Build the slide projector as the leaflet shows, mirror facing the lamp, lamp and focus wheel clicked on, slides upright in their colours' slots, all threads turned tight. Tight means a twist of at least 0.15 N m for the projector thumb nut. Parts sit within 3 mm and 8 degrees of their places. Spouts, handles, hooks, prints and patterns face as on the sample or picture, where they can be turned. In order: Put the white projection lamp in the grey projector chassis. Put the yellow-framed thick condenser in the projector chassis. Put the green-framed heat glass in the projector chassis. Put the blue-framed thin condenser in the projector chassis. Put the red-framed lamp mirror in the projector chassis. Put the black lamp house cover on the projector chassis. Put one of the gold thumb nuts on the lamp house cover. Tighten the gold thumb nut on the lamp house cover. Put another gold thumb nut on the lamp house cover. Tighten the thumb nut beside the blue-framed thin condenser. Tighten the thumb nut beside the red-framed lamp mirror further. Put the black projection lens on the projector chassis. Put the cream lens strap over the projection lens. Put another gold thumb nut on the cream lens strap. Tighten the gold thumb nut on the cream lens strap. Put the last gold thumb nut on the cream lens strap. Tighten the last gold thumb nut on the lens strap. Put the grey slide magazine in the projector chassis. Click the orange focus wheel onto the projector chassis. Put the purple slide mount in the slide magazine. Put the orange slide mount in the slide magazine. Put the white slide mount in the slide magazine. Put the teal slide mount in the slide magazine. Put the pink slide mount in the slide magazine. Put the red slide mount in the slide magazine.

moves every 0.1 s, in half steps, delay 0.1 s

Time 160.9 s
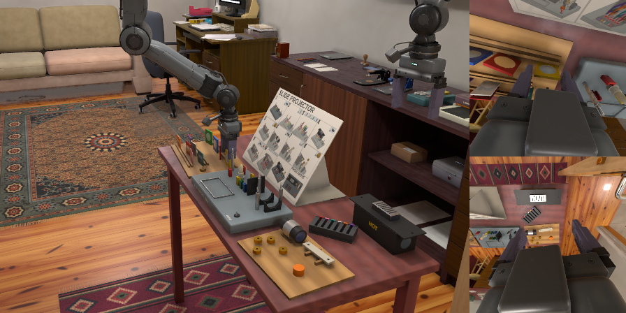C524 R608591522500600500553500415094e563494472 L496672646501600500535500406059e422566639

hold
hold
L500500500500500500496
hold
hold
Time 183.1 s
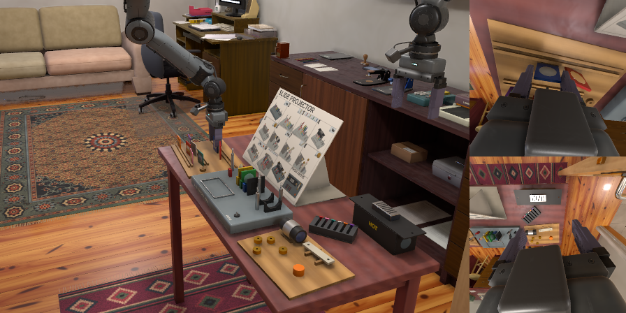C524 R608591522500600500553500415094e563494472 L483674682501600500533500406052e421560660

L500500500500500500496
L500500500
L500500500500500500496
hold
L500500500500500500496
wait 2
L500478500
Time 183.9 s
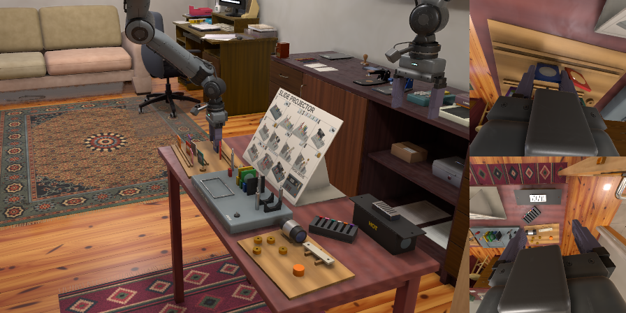C524 R608591522500600500553500415094e563494472 L483674682501600501533500406049e421560660

L501454498500502500500
L502430494500512500500
L504410486499522502500
L509404473499530502500e473490508
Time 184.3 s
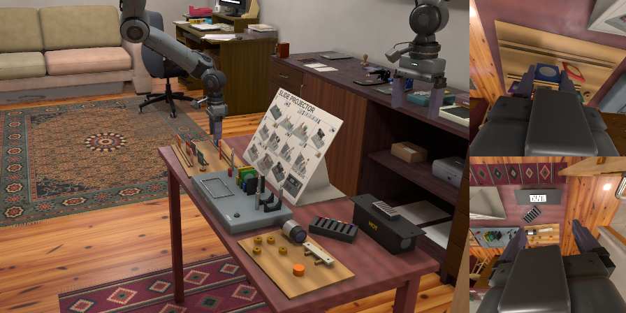C524 R608591522500600500553500415094e563494472 L484662681501600501528500404049e413559661

L513406458499534502500e485494505
L518416440499536502500e499504491
L524428427499536502500
L529446415499536502500
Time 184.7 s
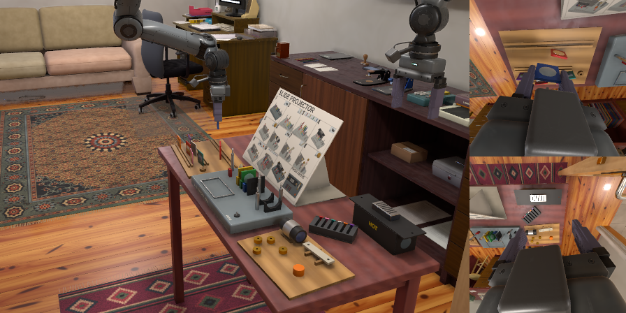C524 R608591522500600500553500415094e563494472 L486644672500600501506501400049e411558661

L531460409500536500500
L530472413500534500500
L528482423499528502500e543504507
L527488425499526502500e556484558
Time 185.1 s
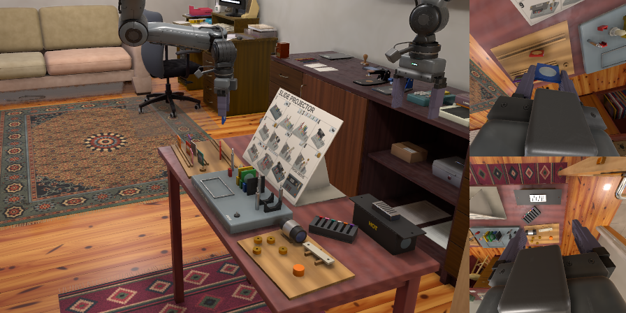C524 R608591522500600500553500415094e563493472 L493634651500600501477501403049e420562656

L527494418499530502500e569478568
L526498405499534502500e580486542
L530502397499536502500e581496508
L531506398499536502500e580502484
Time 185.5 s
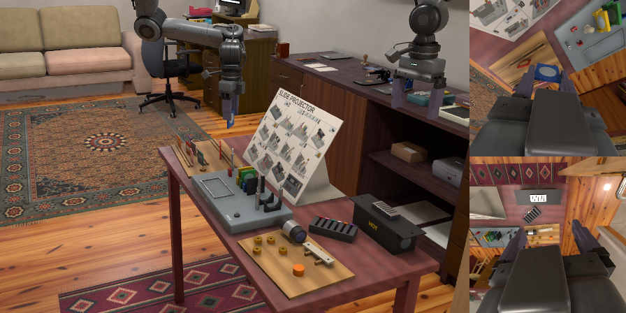C524 R608591522500600500553500415094e563494472 L499633632500600502454502411049e437559665

L533510399499536502500e585498479
L533512399500536500500e590492477
L532518401500536500500e578496463
L530526402497538501500
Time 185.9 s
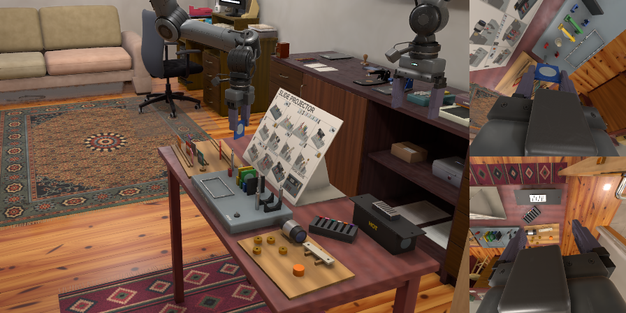C524 R608591522500600500553500415094e563494472 L506635613500600502434501425049e451558661

L529534404498536499500
L530544413500536500500
L524562427500534500500
L517572449498530499500
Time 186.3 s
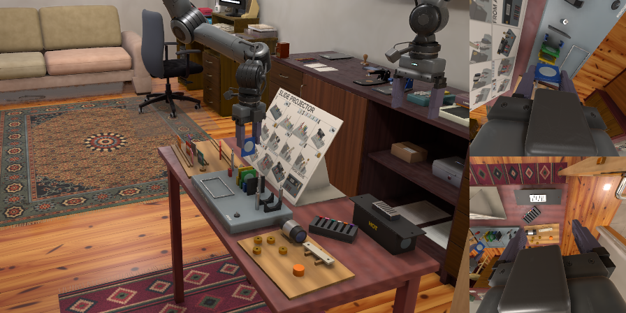C524 R608591522500600500553500415094e563494472 L512643592499600502416500446049e465558648

L508562475498522499500
L503544493501512498500
L500522500
L498506499
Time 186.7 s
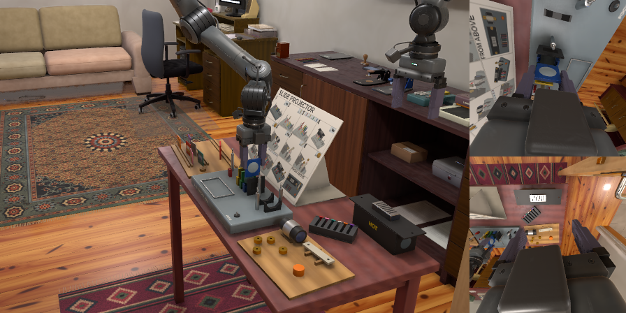C524 R608591522500600500553500415094e563494472 L515656585500600502408501462049e471556640

hold
hold
L499508502501498492500
L499514502502498486500
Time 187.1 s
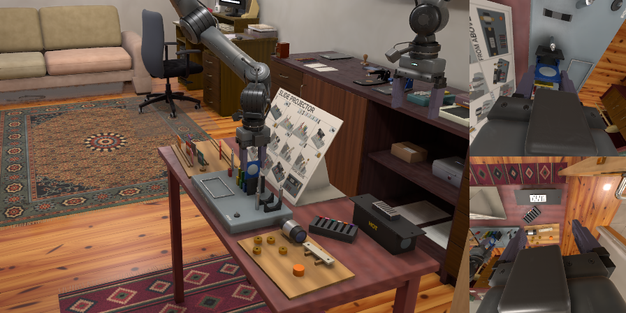C524 R608591522500600500553500415094e563494472 L515657585501600502408502461049e470556641

L496516500501500487500
L498516499501500492500
L496510498
L494504498
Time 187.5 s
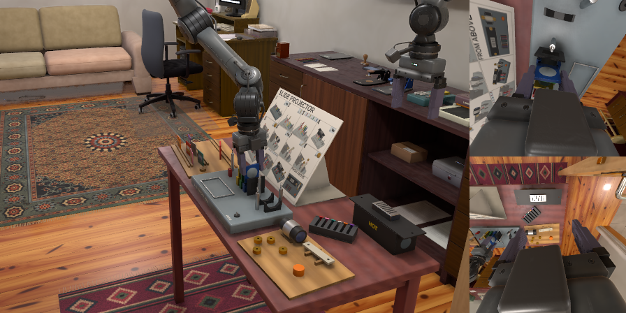C524 R608591522500600500553500415094e563494472 L514660585509600504408510461049e469557642

L496504498499500502500
L500508500498500506500
L502520501496500509500
L504530502495500511500
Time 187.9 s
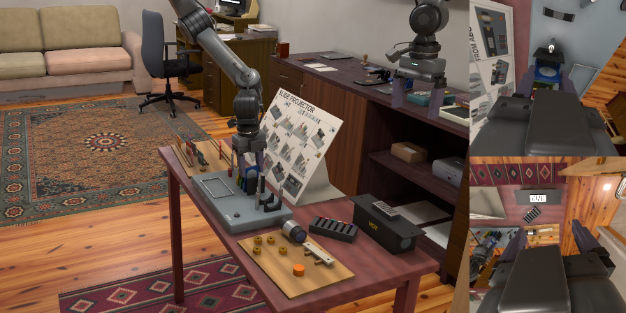C524 R608591522500600500553500415094e563494472 L514662585507600502408507461049e470557640

L502528501496500509500
L502520501
L502510501
hold
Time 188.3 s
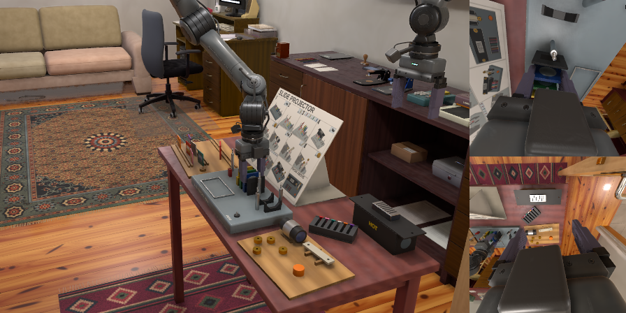C524 R608591522500600500553500415094e563494472 L514667585501600500408501461049e471557636

hold
hold
L500500500500500500510
L500500500500500500507
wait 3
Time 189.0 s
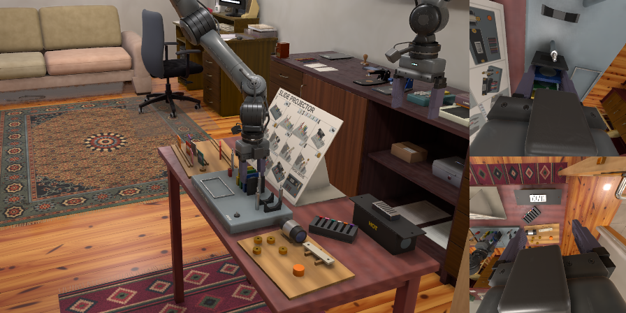C524 R608591522500600500553500415094e563494472 L514667585501600500408501461056e471557636

hold
hold
hold
L502496501
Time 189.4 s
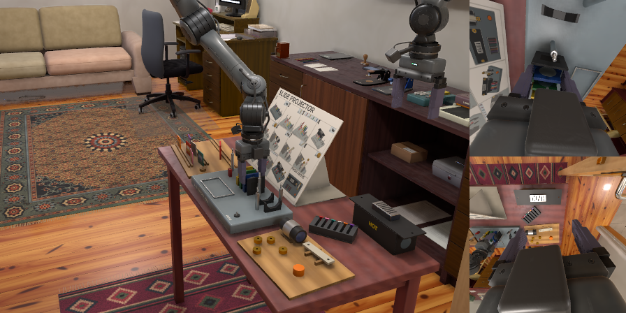C524 R608591522500600500553500415094e563494472 L514667585501600500408501461056e471557636

L502480501
L499458502500498500503
L497434507500492500500
L492416518500484500500
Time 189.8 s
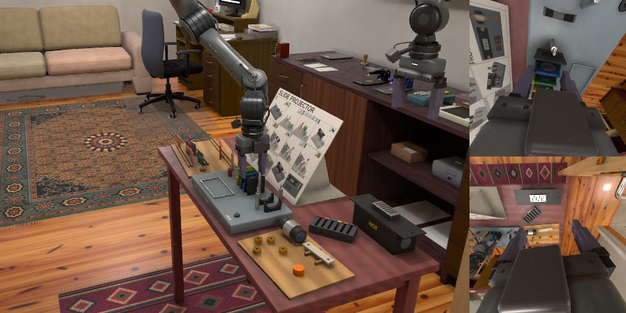C524 R608591522500600500553500415094e563494472 L514661585501600500409501460056e471557639

L487420542500476500500
L480438565501468503500
L473462582501464503500e448504557
L471482590499464502500
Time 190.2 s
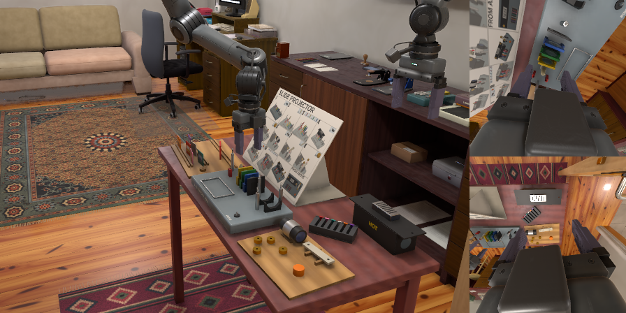C524 R608591522500600500553500415094e563494472 L510644598501600500420501440059e459558654

L469496595499462502500
L467508595500462500500
L468516593500464500500
L469520591499466502500
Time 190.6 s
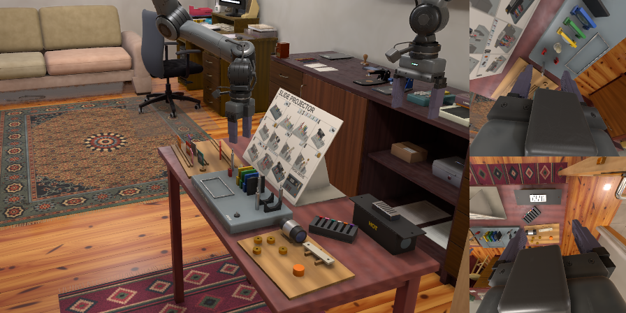C524 R608591522500600500553500415094e563494472 L504645616501600500438500422059e449557663

L471524592500464500500
L469526591500464500500
L470528589500464500500
L472530588500464500500e461480531
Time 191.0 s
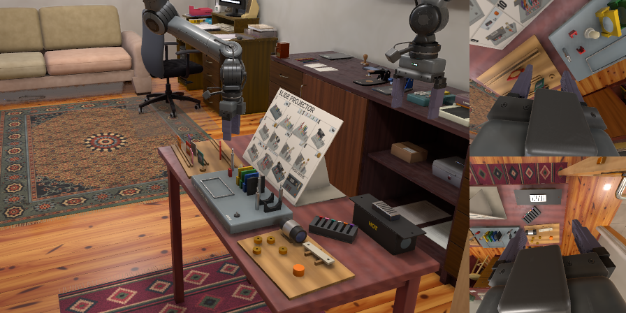C524 R608591522500600500553500415094e563494472 L498650637500600500461500408059e437554673

L470532587500464500500e466480529
L471532590500466500500
L471534585500466500500
L474534578500468500500
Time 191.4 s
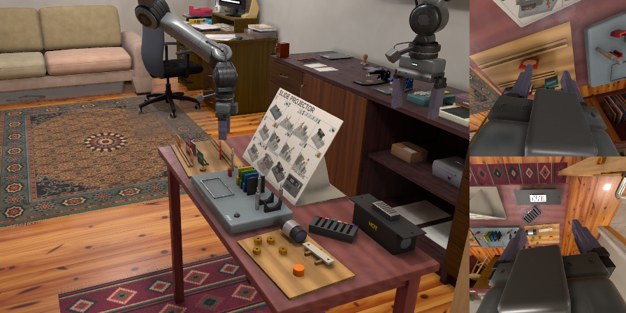C524 R608591522500600500553500415094e563494472 L490658658500600500491500400059e428550680

L481532555500474500500
L490526530500482500500
L496516509
L499506502
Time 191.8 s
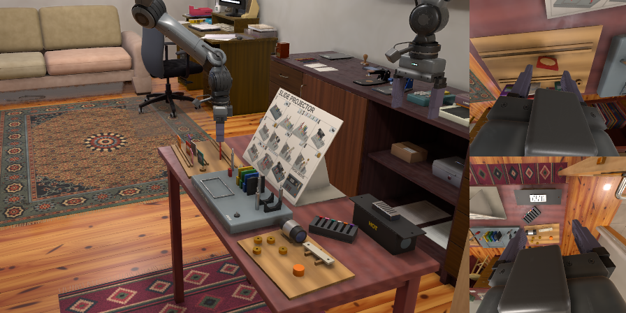C524 R608591522500600500553500415094e563494472 L488664667499600499505499400059e426550680

hold
hold
L501512498501500498500
L503524499
L501534498
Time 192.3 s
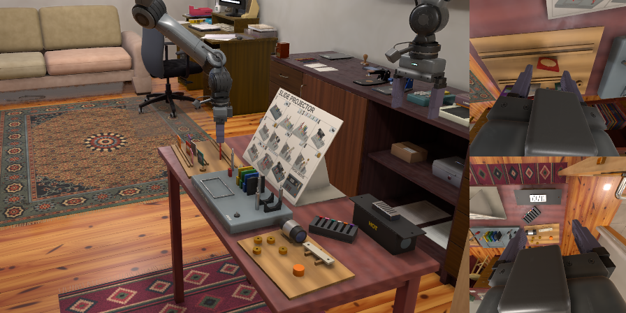C524 R608591522500600500553500415094e563494472 L488666666500600500505500400059e427551678

L502536501
L503532499
L500524500
L500512500
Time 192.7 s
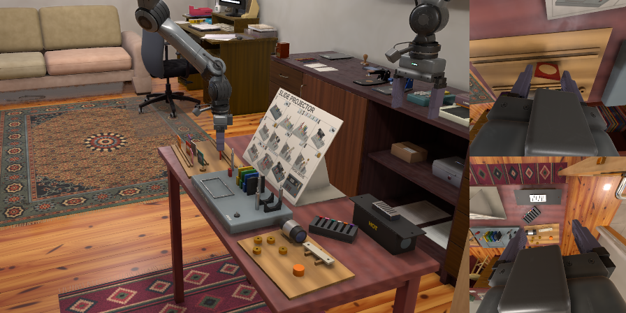C524 R608591522500600500553500415094e563494472 L488673666500600500505500400059e431553675

hold
hold
L500500500501500498496
hold
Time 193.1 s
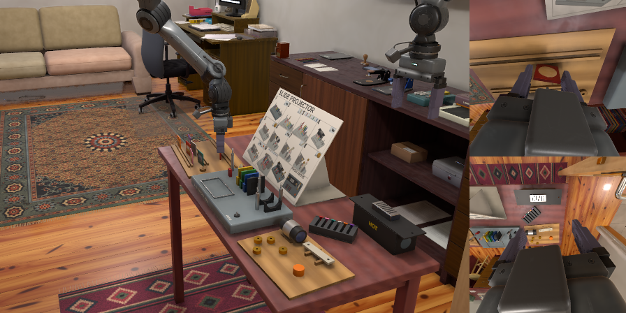C524 R608591522500600500553500415094e563494472 L488674666500600500505500400059e431553675

hold
hold
L500500500500500500496
hold
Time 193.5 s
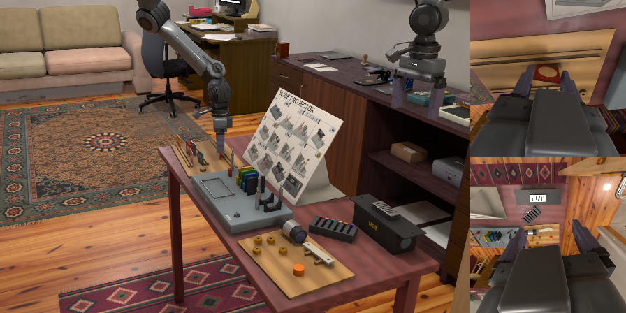C524 R608591522500600500553500415094e563494472 L488674666501600500505500400055e430553675

L500500500500500500496
hold
L500500500500500500496
hold
L500500500500500500496
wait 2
L500478500
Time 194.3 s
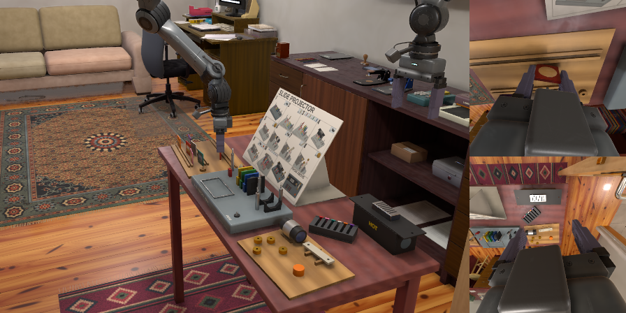C524 R608591522500600500553500415094e563494472 L488674666501600500505500400049e430553675

L500454500500502500500
L500432500499512502500
L500416494499522502500
L505408489500530500500e484466539
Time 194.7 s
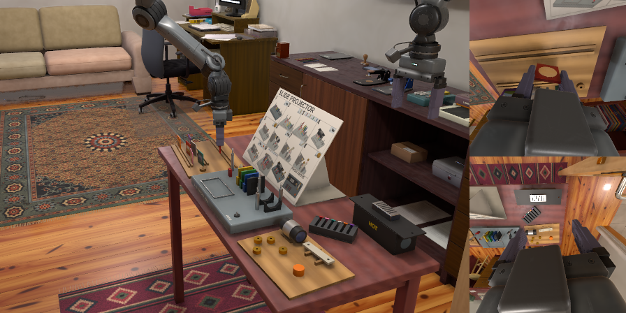C524 R608591522500600500553500415094e563494472 L488662666501600500499500400049e425548681

L504410480500536500500e494468536
L508416471500536500500
L511422459500536500500
L516434446499536502500
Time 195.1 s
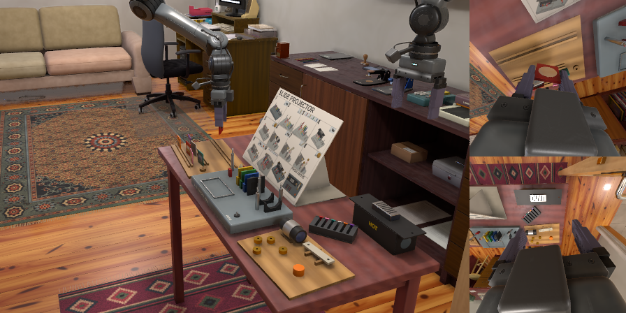C524 R608591522500600500553500415094e563494472 L489643661501600500473500404049e424543687

L519448434499536502500
L523466423500536500500
L524482417502536501500
L523498412500536500500
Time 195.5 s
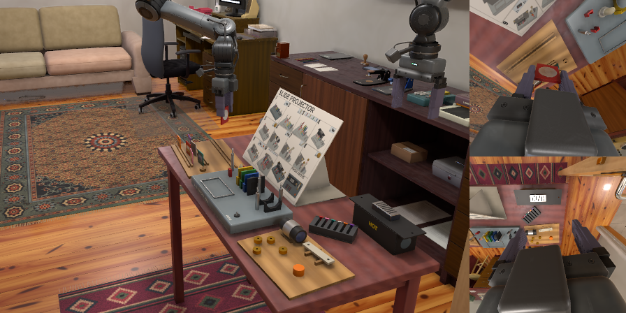C524 R608591522500600500553500415094e563494472 L493633646501600500447500415049e433547683

L525510413500536500500
L523520414500536500500
L524526417500536500500
L522540425500536500500
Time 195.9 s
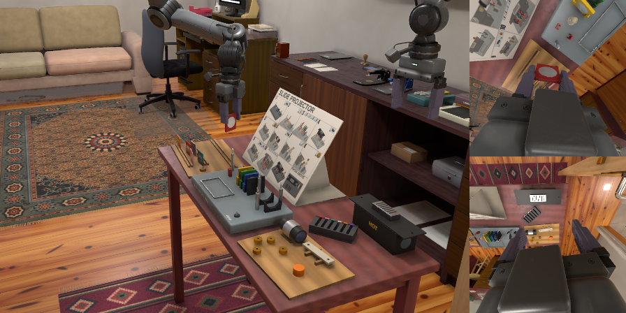C524 R608591522500600500553500415094e563494472 L498635629501600500428501430049e441551676

L519554434500534500500
L514566452500534500500e537506472
L509570469498532499500e534500481
L505560487498522499500
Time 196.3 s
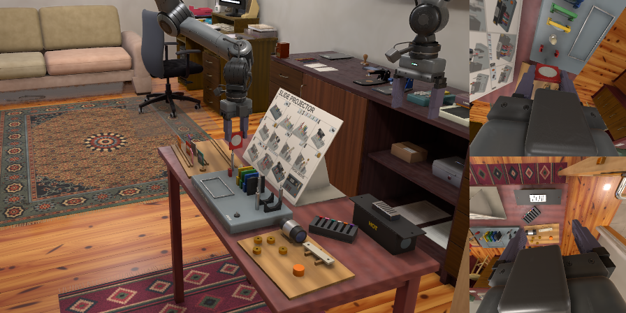C524 R608591522500600500553500415094e563494472 L502647614500600500412500452049e451555667

L502542496501510498500
L499522502501504498500
hold
hold
